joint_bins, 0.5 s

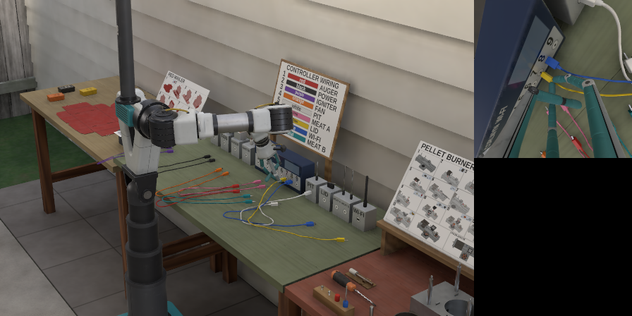R joints 94 25 -111 94 -113 61 74, 606 -24 46, 42 3 -91, -91 -6 -42, 32, tips 0 54 154, 7 2 199, -6 1 198. Torso joints 417. Base. Camera -908 -2318 1330, 46 80 -40, 87 -50 0

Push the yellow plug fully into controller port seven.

127 126 130 118 133 127 119 46 128 128 128 144 134 136 112 132 136 128 128 128 128
